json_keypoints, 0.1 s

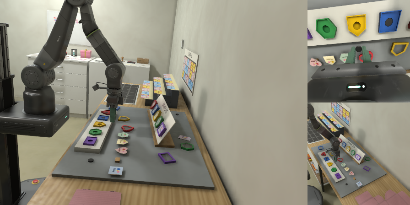R 449 -101 72, 1 0 -100, 1 100 0, 19. Base. Camera 597 -1148 487, 3 96 -29, 99 0 10
{"arm": {"points": [447.8, -100.7, 192.1, 448.4, -120.1, 72.1, 448.7, -81.4, 72.1]}, "base": [0.0, 0.0, 0.000]}

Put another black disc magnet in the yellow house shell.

{"arm": {"points": [401.9, -100.1, 191.7, 401.8, -117.1, 71.7, 402.0, -83.1, 71.7]}, "base": [0.0, -0.2, 0.000]}
